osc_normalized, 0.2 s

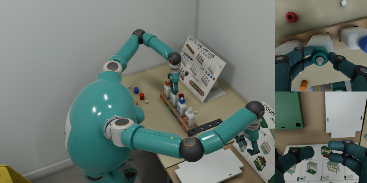R 586 -359 1032, 1 -1 -100, -21 98 -1, 22, tips 0 -20 129, 12 19 131, -12 19 130. L 425 231 934, 0 0 -100, -7 -100 0, 22, tips 0 20 144, 12 -19 146, -12 -20 146. Base. Camera 52 -1117 2078, 8 77 -63, 98 -17 -8

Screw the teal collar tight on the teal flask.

[0.000, 0.000, 0.000, 0.000, 0.000, 0.000, 0.64, 0.000, 0.000, 0.000, 0.000, 0.000, 0.000, 0.000, 0.000, 0.000, -0.004, -0.001, -0.001, 0.006, 0.001, -0.677, 0.87, 0.000, 0.000, 0.000, 0.000, 0.000, 0.000, 0.000, 0.000, 0.000, 0.000, 0.000, 0.000]
